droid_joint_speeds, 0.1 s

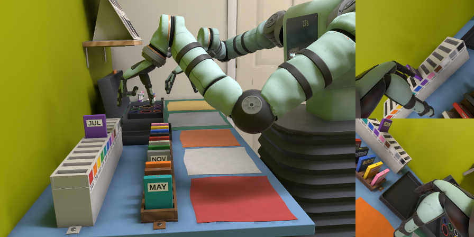R joints 44 67 -37 138 80 -108 104, 414 -215 179, 0 0 -100, 100 0 0, 81, tips 13 -10 103, 18 89 104, 3 90 105. L joints 54 13 -23 97 58 -129 84, 556 64 197, 1 -1 -100, -100 0 -1, 51, tips 12 4 105, 13 -82 106, 5 -36 62. Torso joints 281. Base. Camera 480 829 345, -4 -97 -25, -100 5 -3

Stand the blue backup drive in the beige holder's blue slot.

[0.03, 0.01, 0.00, 0.02, 0.04, -0.03, 0.03, 0.00, 0.000, 0.000, 0.000, 0.000, 0.000, 0.000, 0.000, 0.000, 0.000, 0.07, 0.03, -0.64, 0.11, 0.14, -0.02, 0.70, 0.37, 0.000, 0.000, 0.000, 0.000, 0.000, 0.000, 0.000, 0.000, 0.000, -0.008, 0.000, 0.000, 0.00]
